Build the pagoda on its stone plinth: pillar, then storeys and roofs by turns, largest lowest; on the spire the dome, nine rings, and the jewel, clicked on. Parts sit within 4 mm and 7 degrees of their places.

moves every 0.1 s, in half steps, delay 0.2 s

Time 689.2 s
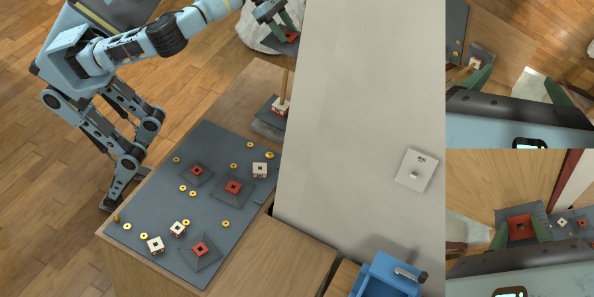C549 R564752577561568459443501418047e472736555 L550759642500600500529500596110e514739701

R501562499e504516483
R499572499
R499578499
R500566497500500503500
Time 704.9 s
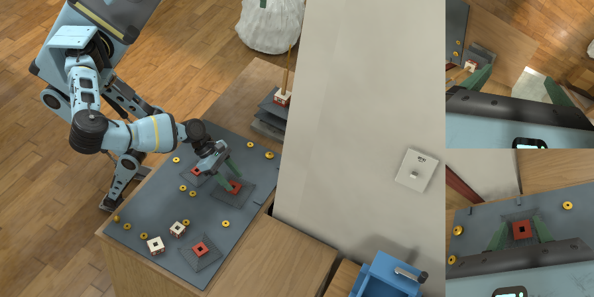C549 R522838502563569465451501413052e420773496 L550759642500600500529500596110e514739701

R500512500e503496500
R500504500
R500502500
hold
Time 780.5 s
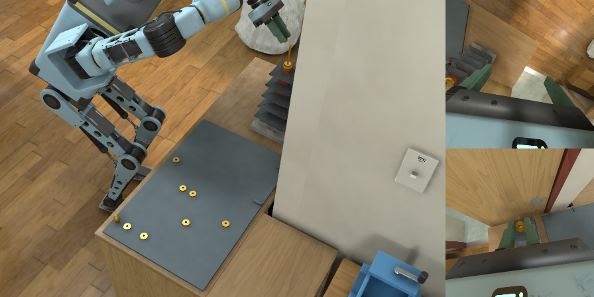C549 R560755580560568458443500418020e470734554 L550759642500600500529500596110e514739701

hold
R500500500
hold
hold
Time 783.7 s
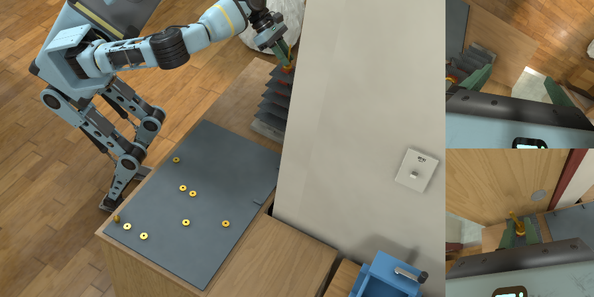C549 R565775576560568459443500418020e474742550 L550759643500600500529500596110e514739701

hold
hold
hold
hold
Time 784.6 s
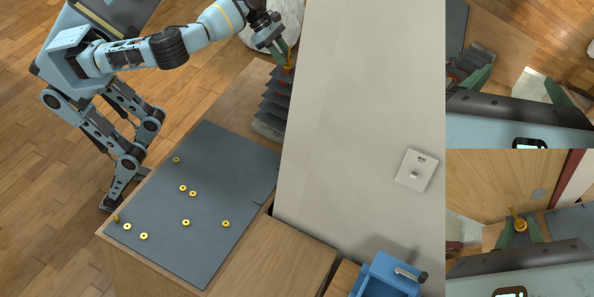C549 R561775578560568459444500417031e472741548 L550759642500600500529500596110e514739701

R466514429500504500500
R464532403500506500500e458510423
R462548395501506501500e451518418
R461554393501506501500
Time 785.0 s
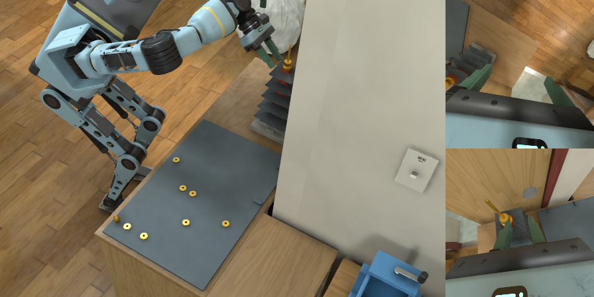C549 R551778565559568457441501419034e465741535 L550759642500600500529500596110e514739701

R459556392499506501500
R461556393499508501500
R461560393500508500500e443536436
R461558393500506500500e435532440
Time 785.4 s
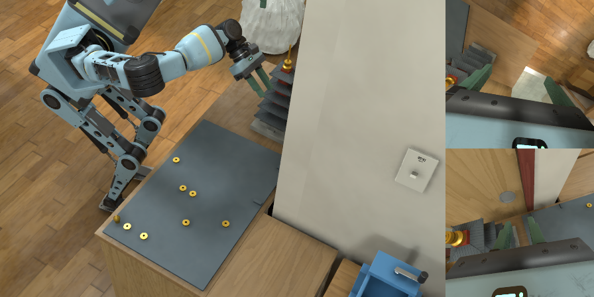C549 R542790542557569454437500422034e453748518 L550759642500600500529500596110e514739701

R461558393500506500500e435536445
R462558395500506500500e435540451
R459558394500506500500e436538458
R460556396500506500500e435536464
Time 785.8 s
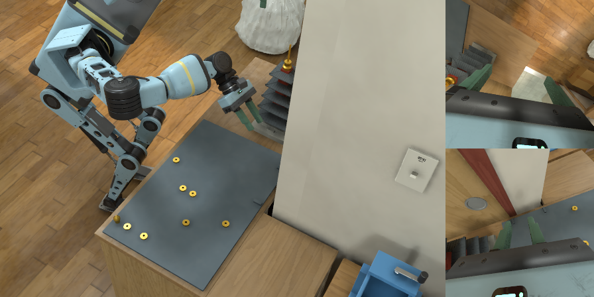C549 R535801522555569453434501425034e439756506 L550759642500600500529500596110e514739701

R462556395500506500500e438534470
R461560393499506501500
R460556396500506500500
R460558396500506500500
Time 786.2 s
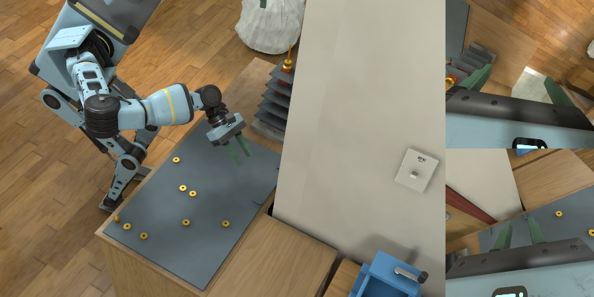C549 R526814499553569450431501428034e425764499 L550759642500600500529500596110e514739701

R462556397500506500500e458526489
R469558415500506500500e472518493
R478556439
R486544464
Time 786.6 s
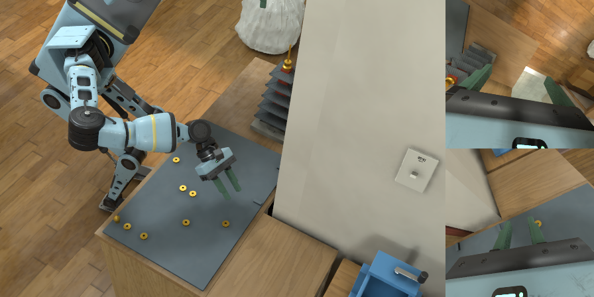C549 R517828475550569448427501431034e417770496 L550759642500600500529500596110e514739701

R494530484
R499518496
R501510501
R501502501
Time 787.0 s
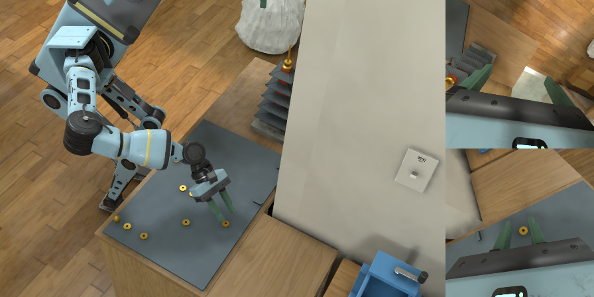C549 R515835470550569448427501432034e416773496 L550759642500600500529500596110e514739701

hold
hold
R500516500
R500534500
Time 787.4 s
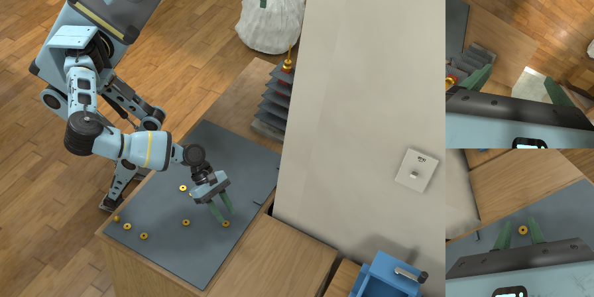C549 R515836470550569448427501432034e416773496 L550759642500600500529500596110e514739701

R500540500
R500534500
R500524500
R500514500
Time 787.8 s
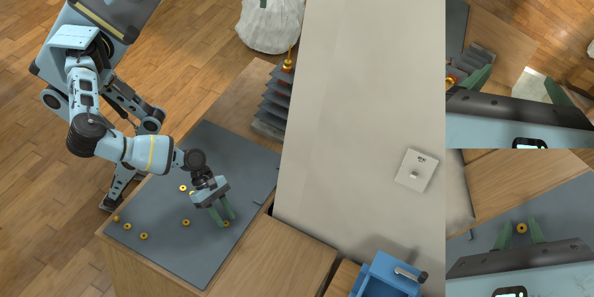C549 R515844470550569448427501432034e418776496 L550759642500600500529500596110e514739701

R500506500
hold
R500504500500502500500
R500504500500502500478
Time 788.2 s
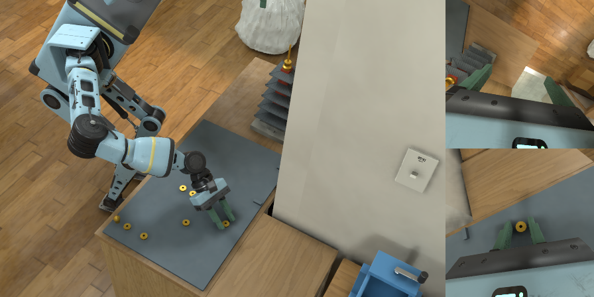C549 R515845470550568447427501432034e418776496 L550759643500600500529500596110e514739701

hold
hold
hold
hold
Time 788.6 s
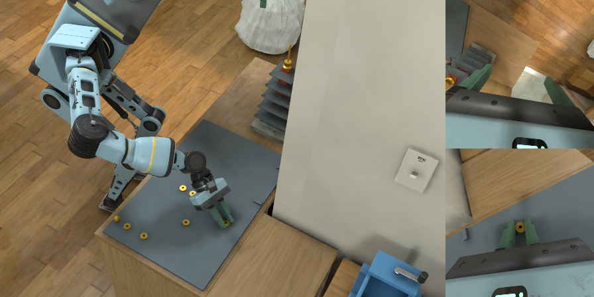C549 R516845470550568447426501432020e419777496 L550759643500600500529500596110e514739701

hold
R499488501e497486500
R501468504
R509444522500498500500
R516432545
R529424568500496500500
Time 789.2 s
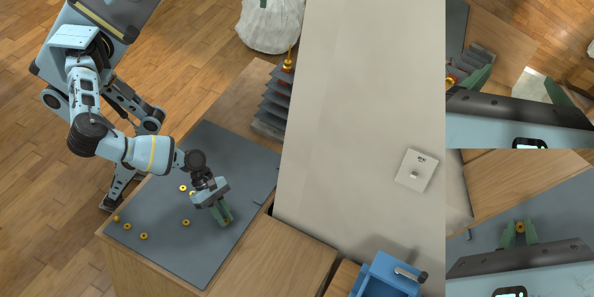C549 R516839472550569447427501432020e418774496 L550759642500600500529500596110e514738701

R536426588501494501500e532468509 Le499500501
R540428596e545462514
R540428596500496500500e547462517
R540430596500494500500
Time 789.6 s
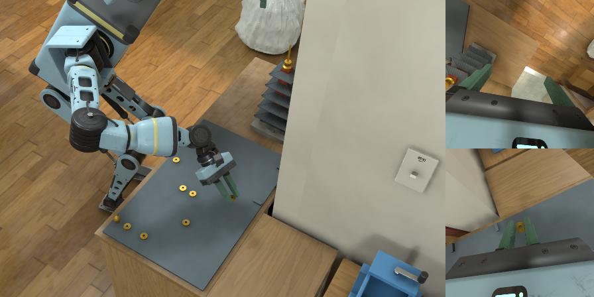C549 R523822489552569449429501429020e423767498 L550759642500600500529500596110e514738701

R540430596500494500500
R540428596500494500500
R539428594500494500500e559458536
R540428596500494500500e559452541
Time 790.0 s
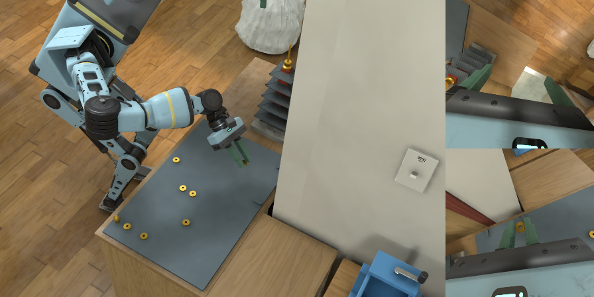C549 R531809508554569451432501427020e435760503 L550759642500600500529500596110e514738701

R540428596500494500500e557454546
R540428596500494500500e558454553
R540430596500494500500
R540430599500494500500
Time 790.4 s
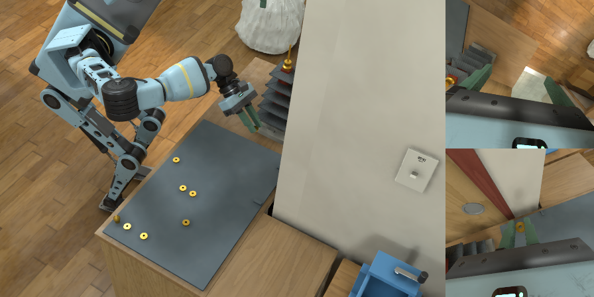C549 R539793528556569453435501424020e447749513 L550759642500600500529500596110e514738701

R540430599500494500500
R540430596500494500500
R540430596499494499500e544460579
R539430597500494497500
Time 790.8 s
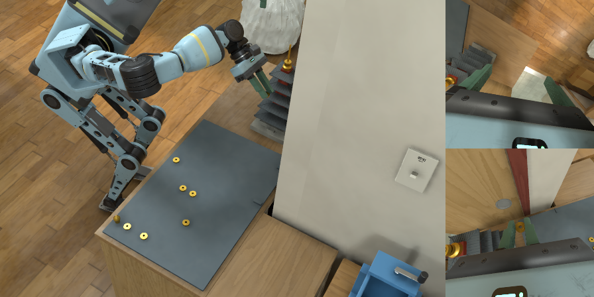C549 R548777549557569455439500421020e459742528 L550759642500600500529500596110e514738701

R537430596501494499500
R534440583500496500500
R527452567499496499500
R519466545
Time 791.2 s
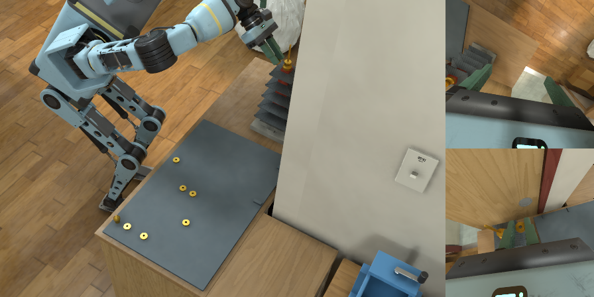C549 R557761572560568458442500419020e468735546 L550759643500600500529500596110e514738701

R510478526500498500500
R505490512
R503496506
R503498503
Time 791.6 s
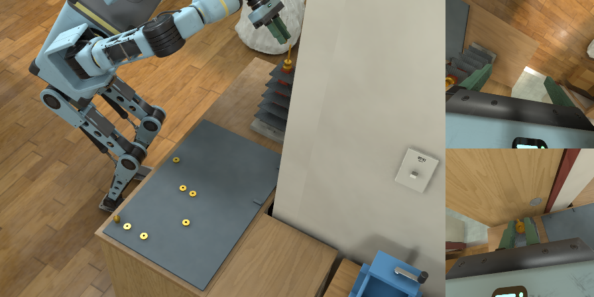C549 R560755579560568458443500418020e470733554 L550759642500600500529500596110e514738701

hold
R501500501
hold
hold
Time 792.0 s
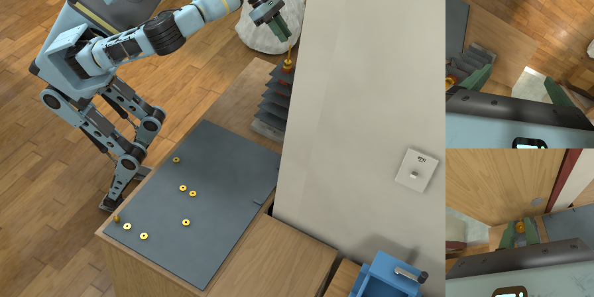C549 R561755580560568458443500418020e470733555 L550759642500600500529500596110e514738701

hold
R510502491
R524504481
R525510483
R515512489
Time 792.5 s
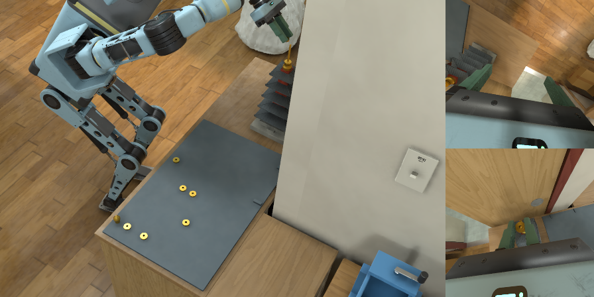C549 R564756577560568458443500418020e471734555 L550759642500600500529500596110e514739701

R506512495
R501514499
hold
R501514499
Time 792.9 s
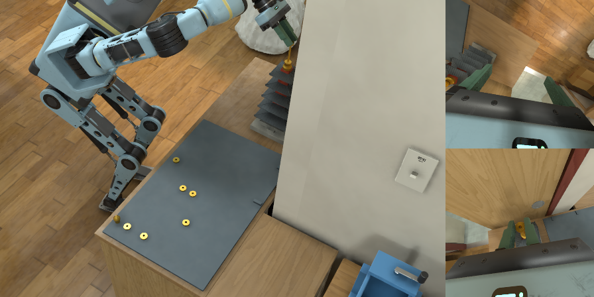C549 R565757576561567458443500418020e472735555 L550759643500600500529500596110e514738701

hold
hold
R501502499
R499492501
R487488509
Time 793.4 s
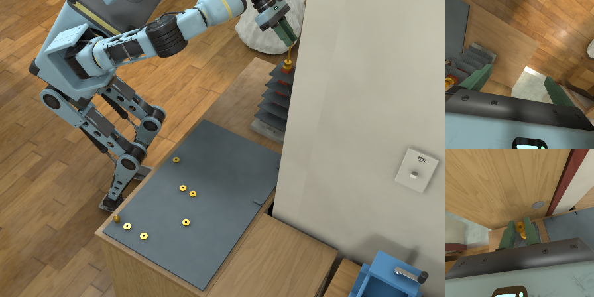C549 R565757576561567458443500418020e472735555 L550759643500600500529500596110e514739701

R475488517
R478494514
R487498509
hold
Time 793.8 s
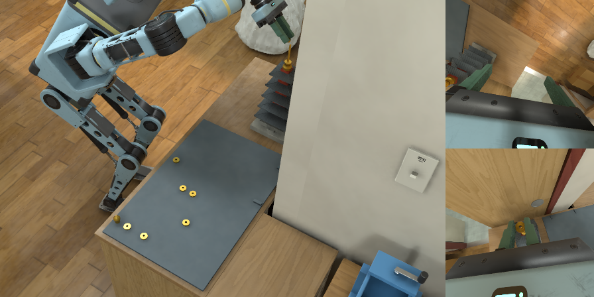C549 R561755579561568458443500418020e470734555 L550759643500600500529500596110e514738701

R497500503
hold
hold
hold
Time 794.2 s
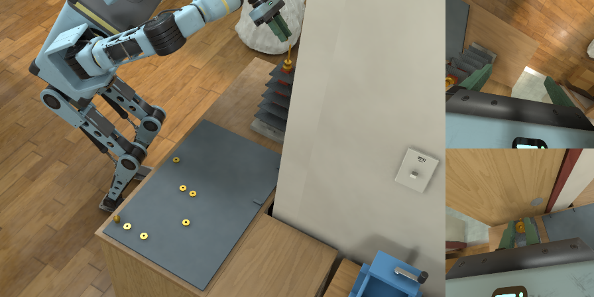C549 R560755580560568458443500418020e470733554 L550759642500600500529500596110e514738701

R513502491
R524506481
R522512483
R515514489
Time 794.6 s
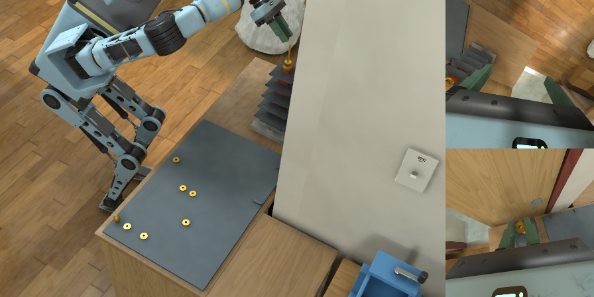C549 R563756577560568458443500418020e471734555 L550759642500600500529500596110e514738701

R507514496
R501514499
hold
hold
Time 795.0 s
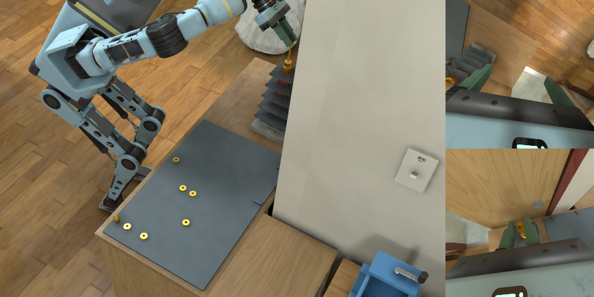C549 R565757576561567458443500418020e472736554 L550759643500600500529500596110e514738701

hold
R501506499
R501498499
R500500500
R499504501
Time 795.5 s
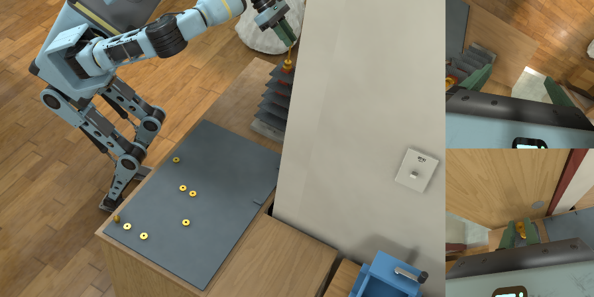C549 R565757576561568458443500418020e472736555 L550759642500600500529500596110e514739701

R499508501
R500512500
hold
hold
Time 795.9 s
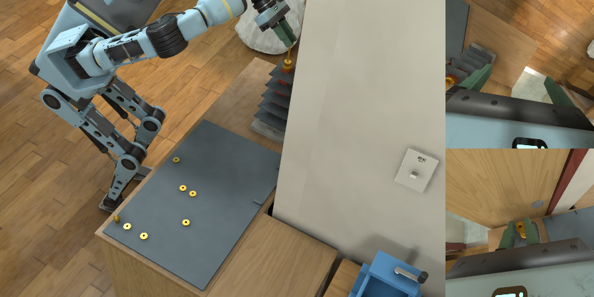C549 R565758576561568458443500418020e472736554 L550759642500600500529500596110e514738701

hold
hold
hold
R500512500
R500524500
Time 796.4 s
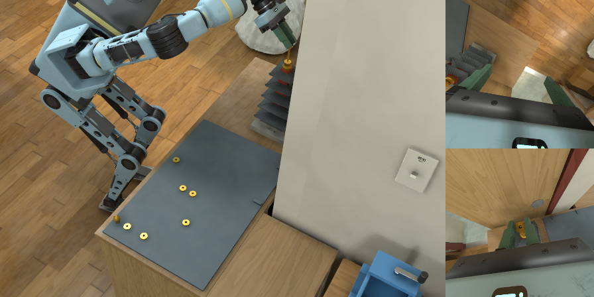C549 R565758576560568458443500418020e472736554 L550759642500600500529500596110e514738701

R500542500e501508489
R499552499
R499550499
R501542499
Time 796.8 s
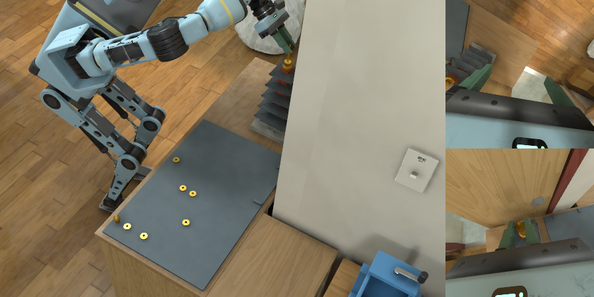C549 R565767576561568458443500418020e472738552 L550759642500600500529500596110e514738701

R501528499
R500520500
hold
hold
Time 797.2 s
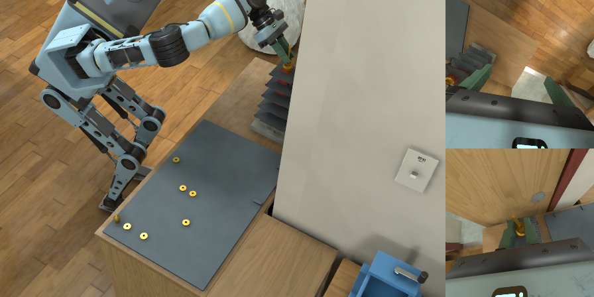C549 R565773576560568458443500418020e473741550 L550759642500600500529500596110e514738701

hold
R500504500501500501511
hold
hold
hold
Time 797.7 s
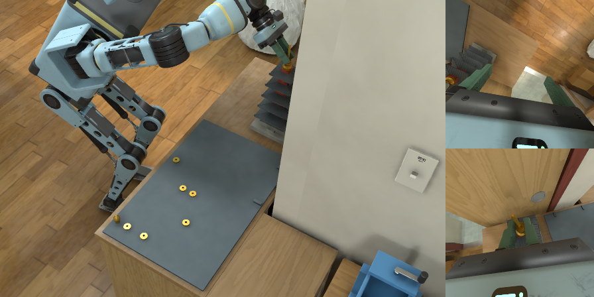C549 R565773576561568459443501418026e473741550 L550759643500600500529500596110e514738701

hold
hold
R487496509
R472494517
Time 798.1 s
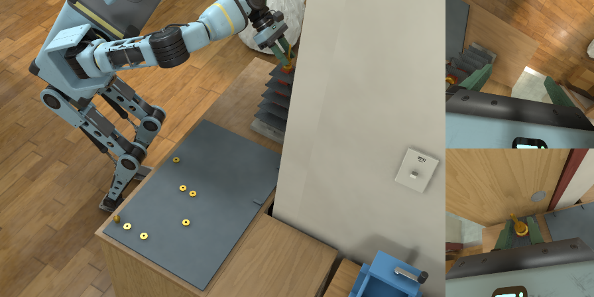C549 R565774576560568459443500418031e473741550 L550759642500600500529500596110e514738701

R460494515
R449502503500504500500
R443522473500510500500
R442542439500514500500
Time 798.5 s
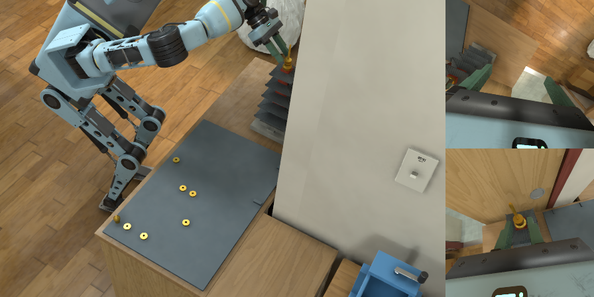C549 R558773579560568459443500418031e471739547 L550759643500600500529500596110e514738701

R437556417500516500500e462512427
R430560410500516500500e455512425
R427560410500518503500
R430560410500518503500
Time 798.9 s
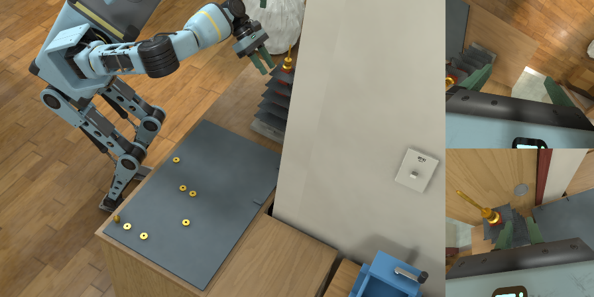C549 R542785563555568452434501425031e462741532 L550759642500600500529500596110e514739701

R430562410501518501500
R429562408500518500500e443528436
R427562410500518500500
R428560411500518500503
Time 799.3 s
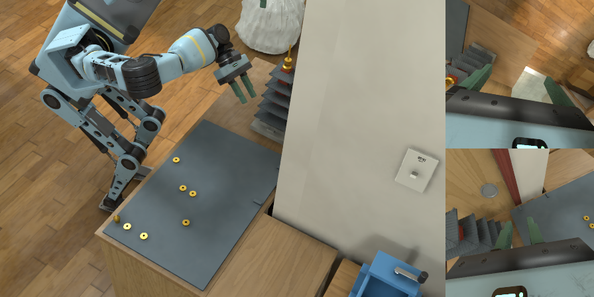C549 R526798543548569445424501435031e451748516 L550759642500600500529500596110e514739701

R428560411499518501500
R430560413499518501500e429534451
R430560413500518500500e426536456
R430558413500516500500e423540462
